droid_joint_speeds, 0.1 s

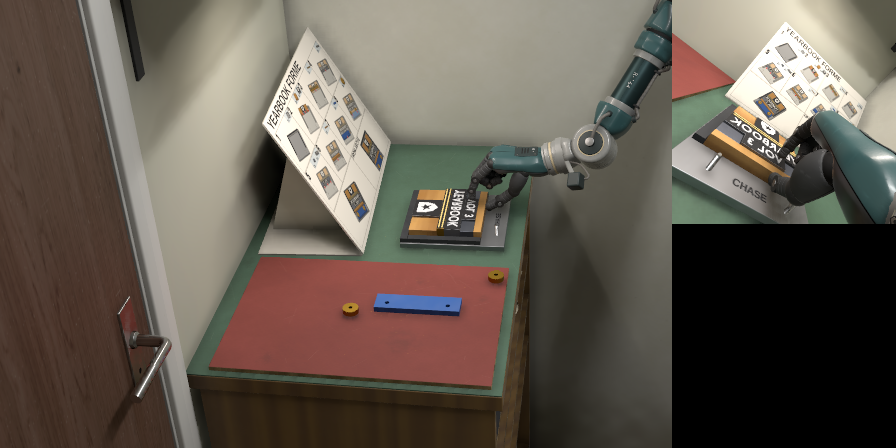R joints 73 99 -128 120 -57 -45 138, 402 -412 43, 56 -8 -82, 82 -11 57, 11, tips 15 28 124, 15 64 125, 7 43 74, -10 40 66, -22 39 59. Torso joints 737. Base. Camera 475 1349 1096, 9 -85 -52, -99 -6 -9

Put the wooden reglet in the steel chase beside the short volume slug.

[0.00, 0.01, 0.00, 0.03, 0.01, -0.01, -0.02, 0.87, 0.002, -0.042, 0.001, 0.001, 0.050, 0.000, 0.000, 0.000, 0.000, 0.000, 0.000, 0.000, 0.000, 0.000, 0.000, 0.001, 0.000, 0.000, 0.00]
